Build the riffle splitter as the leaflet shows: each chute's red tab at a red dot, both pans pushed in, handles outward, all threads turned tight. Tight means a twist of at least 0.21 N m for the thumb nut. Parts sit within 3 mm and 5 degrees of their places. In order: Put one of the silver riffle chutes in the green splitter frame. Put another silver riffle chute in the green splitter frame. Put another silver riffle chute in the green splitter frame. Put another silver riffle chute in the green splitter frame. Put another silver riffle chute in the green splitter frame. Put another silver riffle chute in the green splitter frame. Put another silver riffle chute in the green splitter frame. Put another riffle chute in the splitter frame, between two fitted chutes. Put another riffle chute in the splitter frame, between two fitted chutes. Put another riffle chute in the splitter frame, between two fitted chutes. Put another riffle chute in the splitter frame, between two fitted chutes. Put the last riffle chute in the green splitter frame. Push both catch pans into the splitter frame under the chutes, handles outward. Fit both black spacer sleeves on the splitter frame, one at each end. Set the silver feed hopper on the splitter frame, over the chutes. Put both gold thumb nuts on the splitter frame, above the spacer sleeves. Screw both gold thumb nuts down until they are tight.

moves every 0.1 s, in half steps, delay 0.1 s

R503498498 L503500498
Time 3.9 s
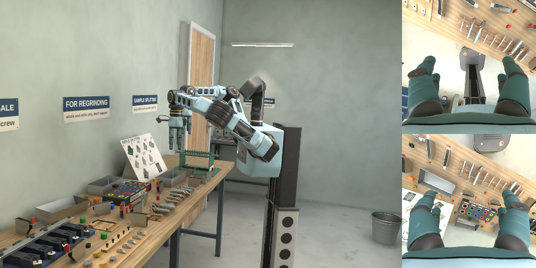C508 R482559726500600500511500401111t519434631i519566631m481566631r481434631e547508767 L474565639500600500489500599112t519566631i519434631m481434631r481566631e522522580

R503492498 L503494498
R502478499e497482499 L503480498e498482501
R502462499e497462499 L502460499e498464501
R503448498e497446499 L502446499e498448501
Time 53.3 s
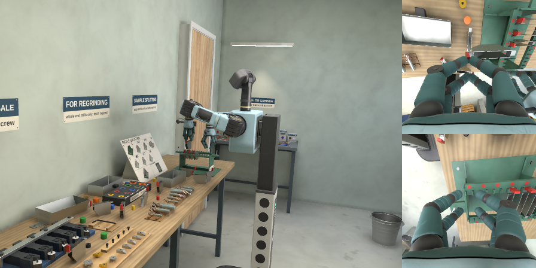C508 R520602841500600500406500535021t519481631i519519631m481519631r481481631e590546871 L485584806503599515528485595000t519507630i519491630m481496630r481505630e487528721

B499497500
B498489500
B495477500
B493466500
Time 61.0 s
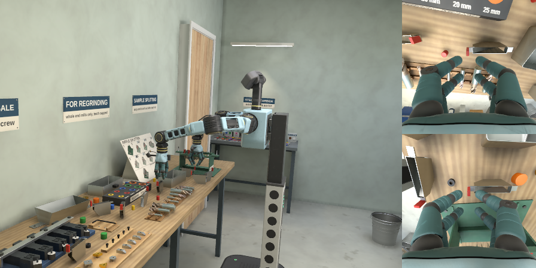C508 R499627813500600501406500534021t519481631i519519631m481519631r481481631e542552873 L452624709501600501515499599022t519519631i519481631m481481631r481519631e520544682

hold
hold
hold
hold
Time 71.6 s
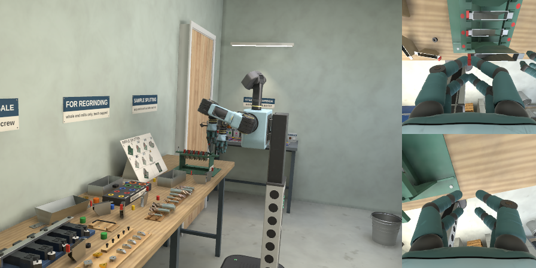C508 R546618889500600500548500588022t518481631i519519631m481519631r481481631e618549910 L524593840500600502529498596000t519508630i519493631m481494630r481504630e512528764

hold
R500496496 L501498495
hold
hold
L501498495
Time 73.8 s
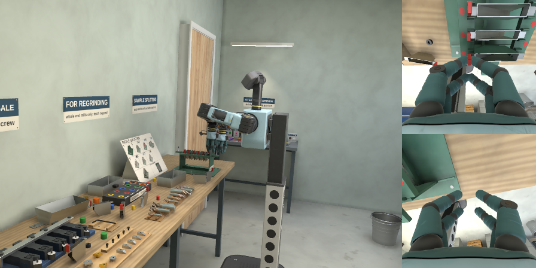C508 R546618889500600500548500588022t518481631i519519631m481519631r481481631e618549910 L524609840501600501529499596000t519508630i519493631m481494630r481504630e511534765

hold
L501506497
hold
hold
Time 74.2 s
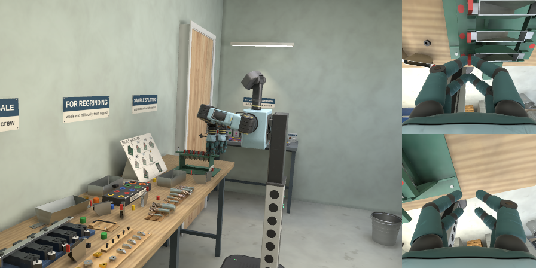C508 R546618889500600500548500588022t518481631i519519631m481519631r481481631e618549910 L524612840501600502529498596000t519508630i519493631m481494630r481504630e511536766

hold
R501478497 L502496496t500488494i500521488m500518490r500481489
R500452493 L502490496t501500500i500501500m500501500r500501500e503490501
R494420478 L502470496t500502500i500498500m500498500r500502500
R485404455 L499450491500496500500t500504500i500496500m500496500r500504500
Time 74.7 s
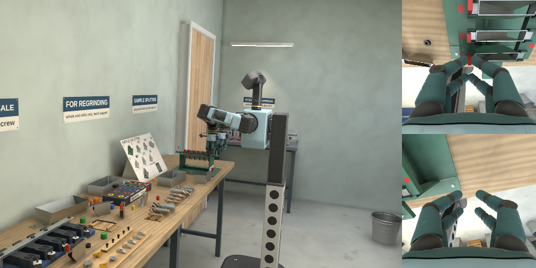C508 R546613889500600500548500588022t518481631i519519631m481519631r481481631e619548910 L524611840501600502529498596002t519510631i519492632m481493631r481505631e511536766

R474416425 L488432468500482500500t500509500i500489500m500490500r500512500
R462444397e410468509 L474430436500464500500t500510500i500489499m500490500
R457476379e389464505 L460452405500446500500t500505500i500493499
R456496370e377460496 L453482384500434500500r500505500
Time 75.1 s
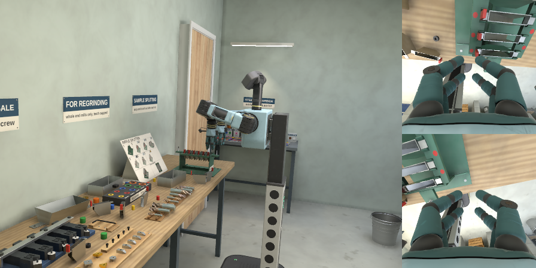C508 R541600876500600501548500588022t518481631i519519631m481519631r481481631e611545911 L522600834500600502517498599021t519519631i519482631m481484631r481516631e509530761

R461508367 L449506374499426498500
R468512366 L449514370499424498500
R478514364 L451516369497422499500
R483514361 L451518369497424499500m500499500
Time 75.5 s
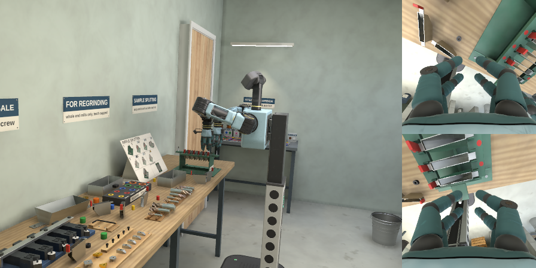C508 R533602851500600501548499588022t518481631i519519631m481519631r481481631e583538908 L512601811499600502469498595022t519519631i519481631m481482631r481519631e504524736

R491514359 L451518369497424499500e504492381
R496516359 L449518370497424499500e513496383
R498518359 L448516368499422498500e522500383
R499522364 L449518370499422498500
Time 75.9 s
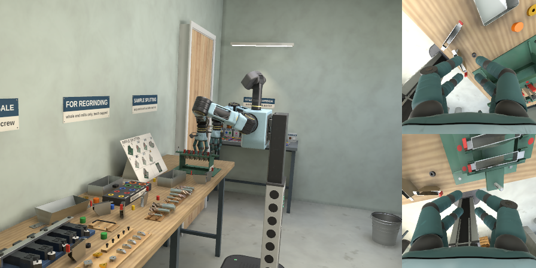C508 R532604828500600501548499588022t518481631i519519631m481519631r481481631e562536896 L503604789499600502431498572022t519519631i519481631m481481631r481519631e506523715

R500538374 L449518370497422499500
R501558391 L450518372497422499500
R502580417e440536426 L450518372497424499500e544542393
R503594445 L450516376497426499500e549556394
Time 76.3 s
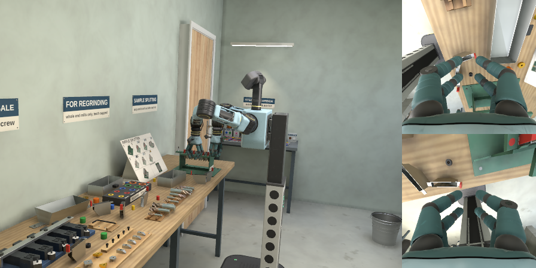C508 R531611810500600501548499588022t518481631i519519631m481519631r481481631e549538884 L495606769499600502408499540022t519519631i519481631m481481631r481519631e510526701

R502588471 L458516393497436499500e545554415
R503572489 L469512416497448499500e537542441
R502544499 L482508450497468499500
R504520502 L493502476
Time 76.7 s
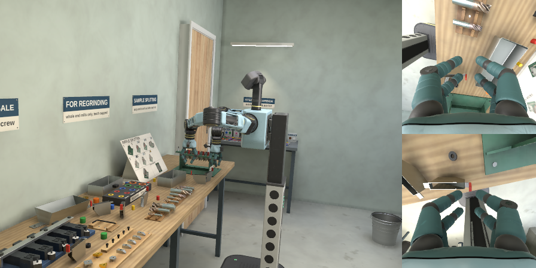C508 R531625805500600501548499588022t518481631i519519631m481519631r481481631e544545876 L487609752500600501400500505022t519519631i519481631m481481631r481519631e518534685

hold
L502500499
L503500501498500501500
hold
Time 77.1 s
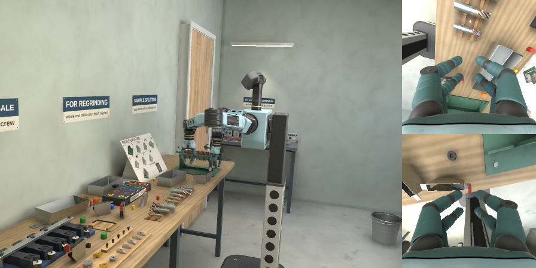C508 R531627805500600500548500588022t518481631i519519631m481519631r481481631e544546876 L487609750500600501400500501022t519519631i519481631m481481631r481519631e520536683

hold
hold
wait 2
R503500505 L503498505
hold
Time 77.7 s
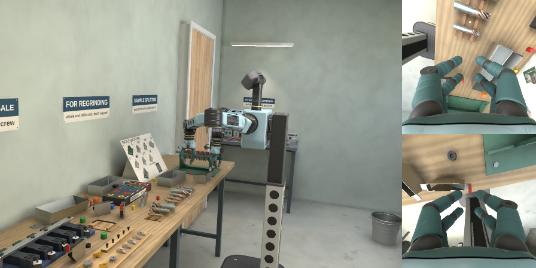C508 R531627805500600500548500588022t518481631i519519631m481519631r481481631e544546876 L487609750500600500400500501022t519519631i519481631m481481631r481519631e520536683

L503498505
R504500502
hold
hold
R504518502t500504500i500495500m500495500r500505500 L495502480500488500500
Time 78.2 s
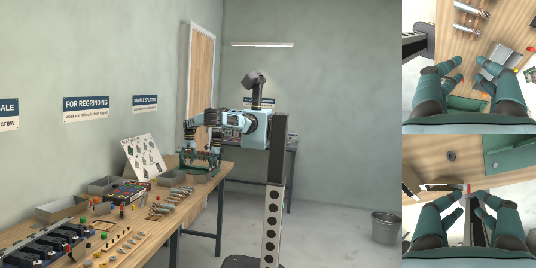C508 R531627806500600500548500588022t518481631i519519631m481519631r481481631e544546877 L487609751500600500400500501022t519519631i519481631m481481631r481519631e519535684

R504534502 L484504456500472500500
R504534502t500504500i500495500r500505500 L469508420500452500500
Rt500504500i500495500m500495500r500505500 L457512395500438500500
Rt500504500i500495500m500495500r500505500 L451516378500428500500
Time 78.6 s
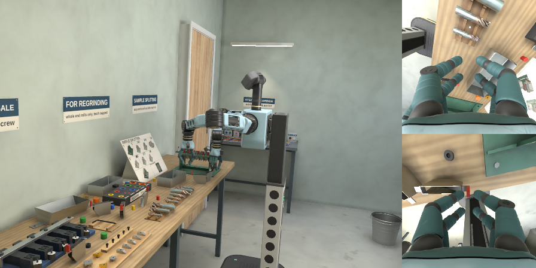C508 R532631806500600500548500588013t518485631i519515631m481514631r481486631e544549876 L483610742500600500401500483022t519519631i519481631m481481631r481519631e525539678

Rt500504500i500495500m500495500r500505500 L450516372498426501500
Rt500504500i500495500m500495500r500505500 L450516372498424501500
Rt500504500i500495500m500495500r500505500 L448516373498424501500
Rt500499500i500499500m500495500r500505500 L448516373497422499500
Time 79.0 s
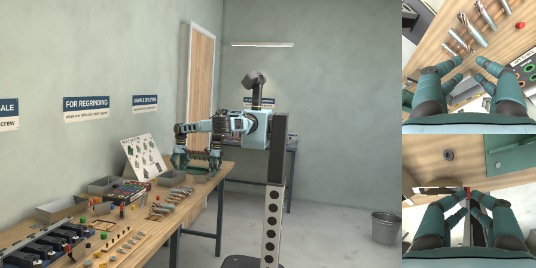C508 R532632806500600500548500588004t518489631i519510631m481509631r481491631e544549876 L475613723500600501415500447022t519519631i519481631m481481631r481519631e531543672

Rt500504498i500492496m500493497r500507497 L447516371497422499500
R501496502t500514493i500478487m500480488r500520488 L447516371498424501500
R503488501t500523487i500467477m500469477r500531477 L449514374498426501500
R503470501t500524486i500466475m500467475r500533475 L458512393498436501500
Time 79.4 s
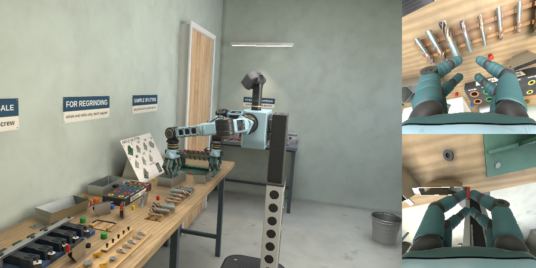C508 R532632806500600500548500588001t518490630i519508631m481506630r481494631e544549876 L466616701501600501447501415022t519519631i519481631m481481631r481519631e535545670

R503448501 L467506417498450501500
R501418502500498500500 L482502453497470502500
R502390503 L492500479
R500372507498498501500
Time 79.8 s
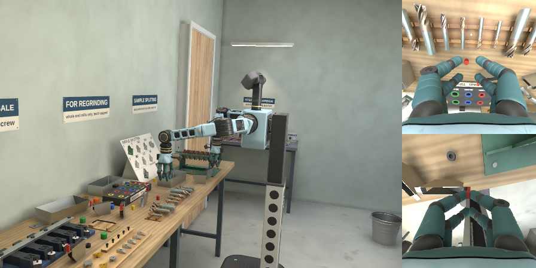C508 R531624806500600500547500588000t518491630i519507630m481505630r481495630e544545877 L460618685501600501476501403022t519519631i519481631m481481631r481519631e533546671

R495368515
R481378534497496499500
R467394559497494499500e545458548
R452420584496492500500e554474556 L501496502
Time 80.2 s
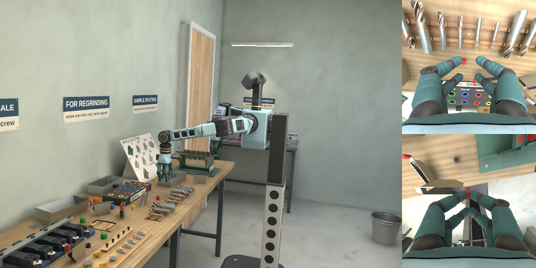C508 R529600809499600499546501589000t518491630i519507630m481505630r481495630e551534884 L459618684500600500478500402022t519519631i519481631m481481631r481519631e533546671

R440446600497492502500
R435466610497492502500
R432476614497492502500
R432480617497492502500
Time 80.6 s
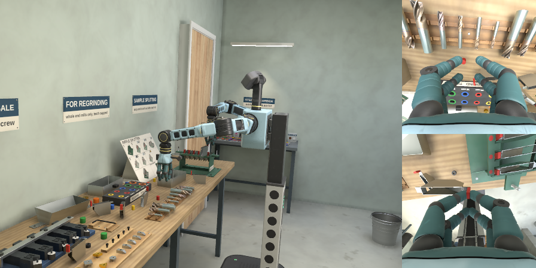C508 R520591823499600497542503591000t518491630i519507630m481505630r481495630e558533892 L459618685500600500478500402022t519519631i519481631m481481631r481519631e533546671

R431482615497492502500
R432484617498492504500
R431484615498492504500
R432484617498492504500
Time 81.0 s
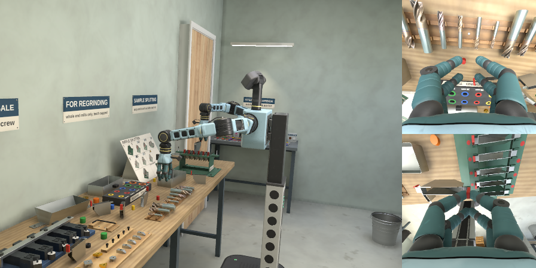C508 R508588843499600494538506592000t518491630i519507630m481505630r481495630e565535898 L459618684500600500478500402022t519519631i519481631m481481631r481519631e533546671

R430484618497492502500
R430484618495492503500e492498495
R431486615496492505500
R436504605498492504500
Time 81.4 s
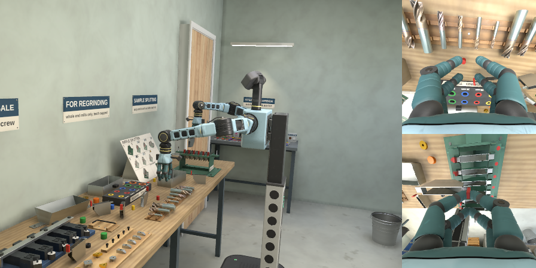C508 R496585862498600491533509594000t518491630i519507630m481505630r481495630e566536900 L459618685500600500478500402022t519519631i519481631m481481631r481519631e533546671

R445526592499492503500
R465540562
R483542533
R495532512502500503500
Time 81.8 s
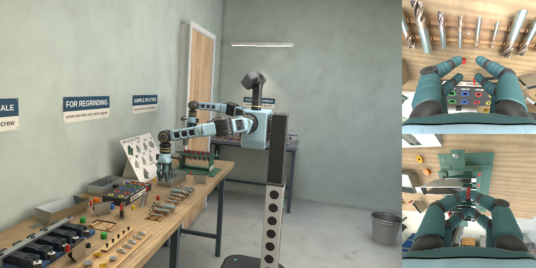C508 R486588878498599488529512595000t518491630i519507630m481505630r481495630e563538897 L459618685500600500478500402022t519519631i519481631m481481631r481519631e533546671

R502522503
hold
R503504501
hold
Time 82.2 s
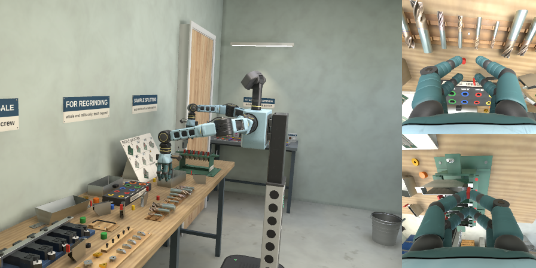C508 R485592880497599489529511595000t518491630i519507630m481505630r481495630e563540898 L459618685500600500478500402022t519519631i519481631m481481631r481519631e533546671

hold
hold
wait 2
R504500502504502500500
R505504504511502498500
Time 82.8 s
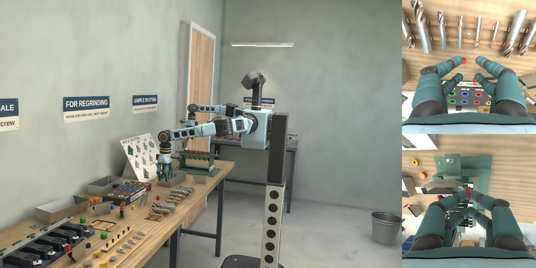C508 R485593880497599489529511595000t518491630i519507630m481505630r481495630e563540898 L459618685500600500478500402022t519519631i519481631m481481631r481519631e533546671

R505506504
R504506502
R504512502
R504522500
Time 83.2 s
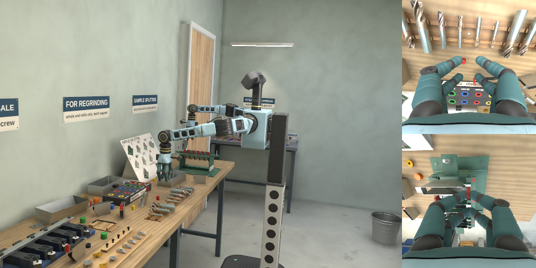C508 R485594880498600494530506595000t518491630i519507630m481505630r481495630e562540897 L459618684500600500478500402022t519519631i519481631m481481631r481519631e533546671

R504532500
R503540501
R502546499
R501548497
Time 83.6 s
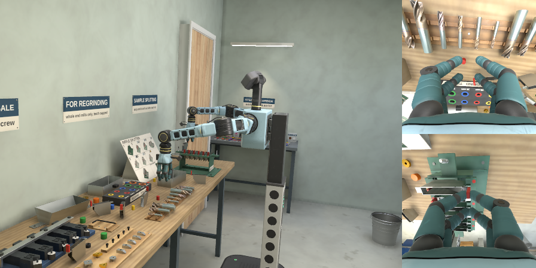C508 R485599880498600494530506595000t518491630i519507630m481505630r481495630e562542897 L459618685500600500478500402022t519519631i519481631m481481631r481519631e533546671

R500552496
R501552497
R502544499
R504532500
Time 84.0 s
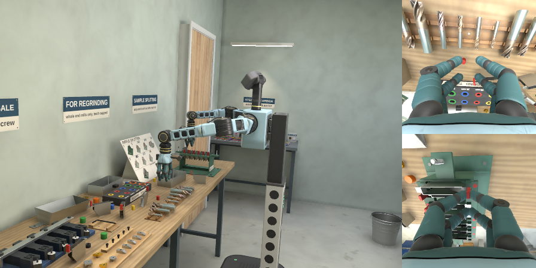C508 R485609880498600494530506595000t518491630i519507630m481505630r481495630e561546897 L459618685500600500478500402022t519519631i519481631m481481631r481519631e533546671

R505518501
hold
hold
hold
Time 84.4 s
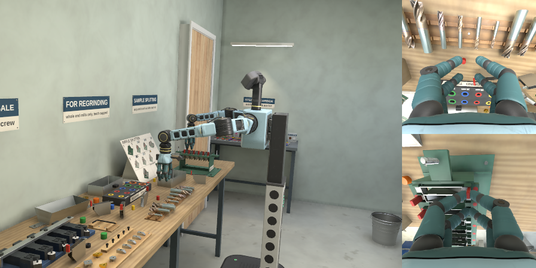C508 R485612880498600494530506595000t518491630i519507630m481505630r481495630e561547897 L459618685500600500478500402022t519519631i519481631m481481631r481519631e533546671

R503496501t500518490i500474484m500475483r500525483
R503490501500502500500t500506497i500490495m500491495r500509495
R503472501500506500500t500499500i500501500m500501500r500499500
R502452499500514500500t500497500i500503500m500503500r500497500
R502426487500530500500t500496500i500505500m500505500r500495500
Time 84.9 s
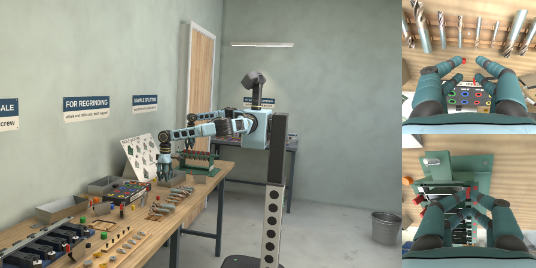C508 R485609879498600494531506595003t518489630i519508630m481507630r481493630e561546897 L459618685500600500478500402022t519519631i519481631m481481631r481519631e533546671

R502410471500546500500t500491500i500510500m500511500r500489500
R500424449502558499500t500493501
R499450431502566499500m500508501e482468481
R498482418502570499500i500503501r500496501
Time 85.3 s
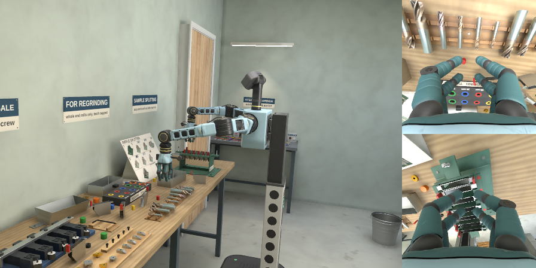C508 R484596872496600496560505580020t518481631i519518630m481517631r481483631e561540896 L459618685500600500478500402022t519519631i519481631m481481631r481519631e533546671

R498504410501572497500
R498518406501572497500
R498524406499574498500
R500526405500574500500
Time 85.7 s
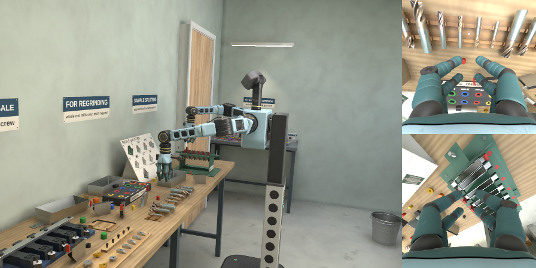C508 R484597858496600499585504553022t518481631i519519631m481518631r481481631e557538892 L459618684500600500478500402022t519519631i519481631m481481631r481519631e533546671

R500526405500574500500
R499526403500572500500
R497526404499572498500
R497526404499572498500
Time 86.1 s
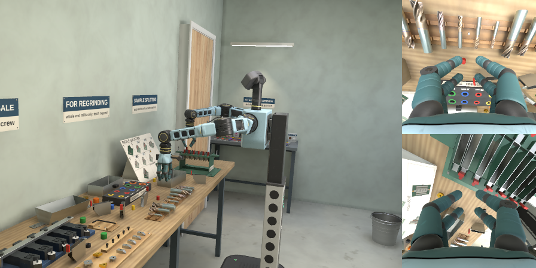C508 R483602842496600501599503512022t518481631i519519631m481519631r481481631e550539885 L459618684500600500478500402022t519519631i519481631m481481631r481519631e533546671

R498526406499574498500
R498526406500574500500
R498524406498574501500
R498524406498572501500
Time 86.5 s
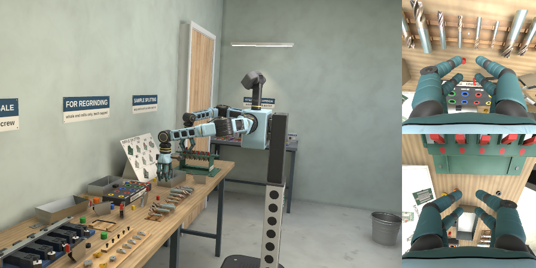C508 R482606825498600502595502469022t518481631i519519631m481519631r481481631e543541874 L459618684500600500478500402022t519519631i519481631m481481631r481519631e533546671

R498526406497572499500
R498526406497572499500
R497526404498572501500
R499524403498572501500
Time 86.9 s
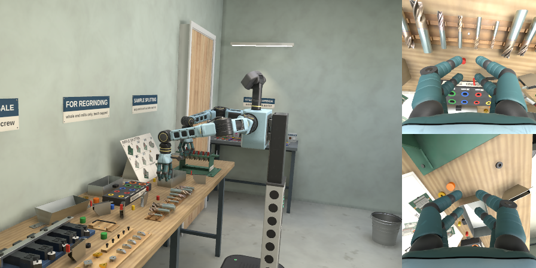C508 R481611807500600502570501428022t518481631i519519631m481519631r481481631e537544858 L459618684500600500478500402022t519519631i519481631m481481631r481519631e533546671

R500524405498572501500
R498524406498572501500
R500524409498570501500
R501520423498560501500
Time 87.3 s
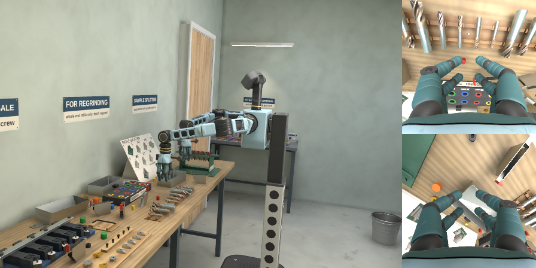C508 R480615792500600501539501408022t518481631i519519631m481519631r481481631e535547846 L459618684500600500478500402022t519519631i519481631m481481631r481519631e533546671

R501516442498546501500
R501508467498528501500 L504498502
hold
R503500498
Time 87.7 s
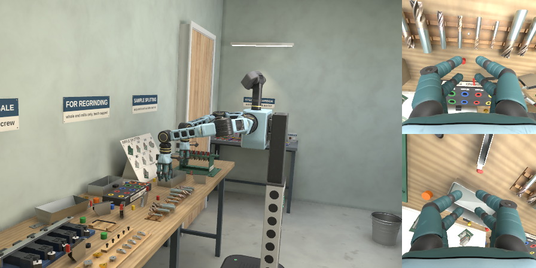C508 R480618782501600501514501401022t518481631i519519631m481519631r481481631e536550834 L459618684500600500478500402022t519519631i519481631m481481631r481519631e533546671

hold
hold
hold
B500501500
B500504500
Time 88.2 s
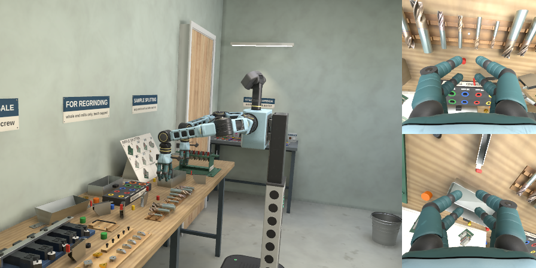C508 R480618782501600501513500401022t518481631i519519631m481519631r481481631e536550833 L459618685500600500478500402022t519519631i519481631m481481631r481519631e533546671

B501508500
B501513500
B501517500
B501521500
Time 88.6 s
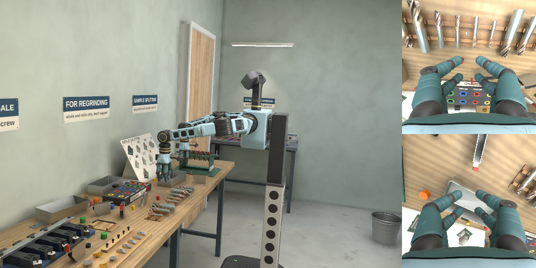C508 R478618779501600500513500401022t518481631i519519631m481519631r481481631e534550828 L458618681500600500478500402022t519519631i519481631m481481631r481519631e531546666

B502525500
B502529500
B502533500
B503537500
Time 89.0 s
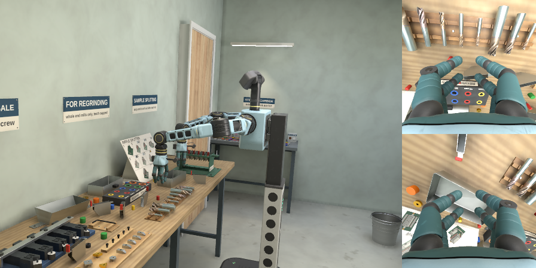C508 R474618768501600500513500401022t518481631i519519631m481519631r481481631e530550817 L454618670500600500478500402022t519519631i519481631m481481631r481519631e527546655

B503540500
B503543500
B503546500
B504549500
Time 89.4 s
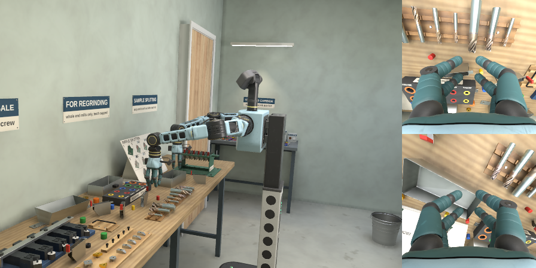C508 R469618754501600500513500401022t518481631i519519631m481519631r481481631e525550804 L448618656500600500478500402022t519519631i519481631m481481631r481519631e522546643

B504552500
B504554500
B503556500
B504557501
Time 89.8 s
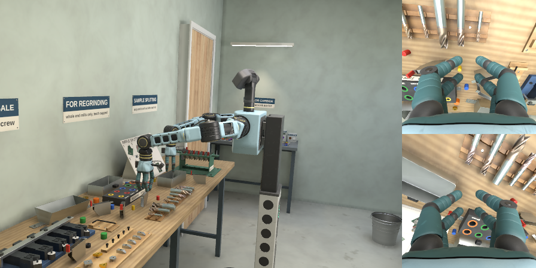C508 R460618733501600500513500401022t518481631i519519631m481519631r481481631e516550784 L440618635500600500478500402022t519519631i519481631m481481631r481519631e514546622

B504558501
B504559500
B504561499
B504561500
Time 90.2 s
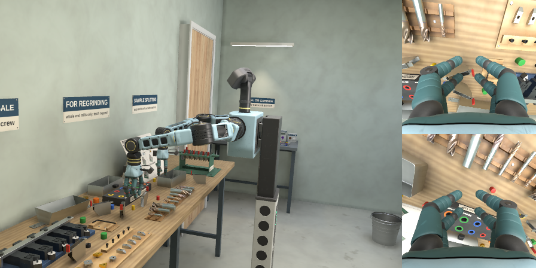C508 R451618709501600501513500401022t518481631i519519631m481519631r481481631e507550760 L431618612500600500478500402022t519519631i519481631m481481631r481519631e505546599

B504561500
B504560500
B504560500
B504559501
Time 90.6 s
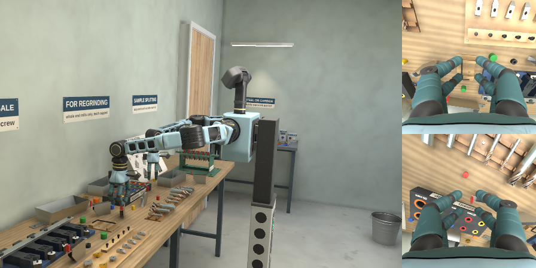C508 R442618685501600501513500401022t518481631i519519631m481519631r481481631e498550736 L421618587500600500478500402022t519519631i519481631m481481631r481519631e495546574

B504558500
B504557500
B504555500
B504553500
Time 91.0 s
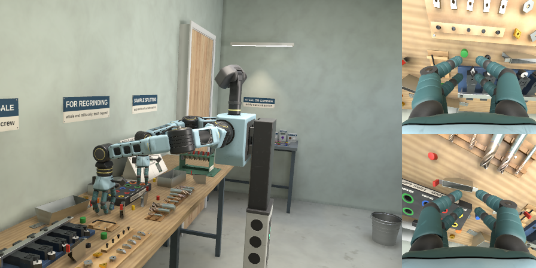C508 R433618661501600501513500401022t518481631i519519631m481519631r481481631e489550712 L412618564500600500478500402022t519519631i519481631m481481631r481519631e486546550

B504550500
B503547500
B503544500
B503542500
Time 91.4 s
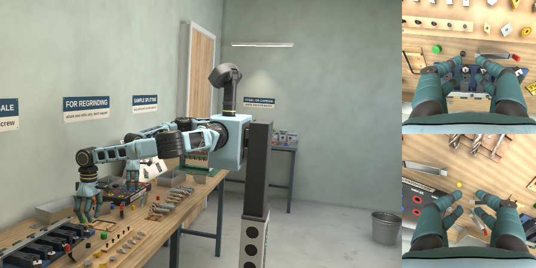C508 R425618641501600501513500401022t518481631i519519631m481519631r481481631e481550692 L404618543500600500478500402022t519519631i519481631m481481631r481519631e478546530

B503539500
B502535500
B502531500
B502527500
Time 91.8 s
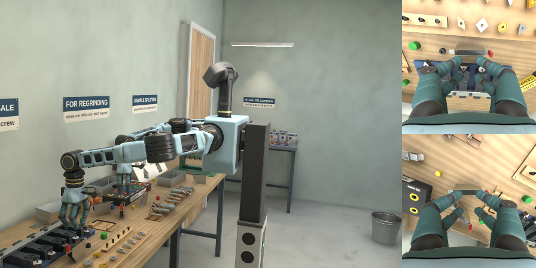C508 R419618625501600501513501401022t518481631i519519631m481519631r481481631e475550676 L398618527500600500478500402022t519519631i519481631m481481631r481519631e472546514

B502523500
B501519500
B501515500
B501511500
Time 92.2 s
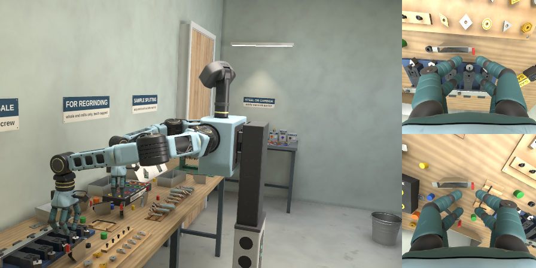C508 R415618615501600501513500401022t518481631i519519631m481519631r481481631e470550665 L394618517500600500478500402022t519519631i519481631m481481631r481519631e468546503

B501506500
hold
hold
hold
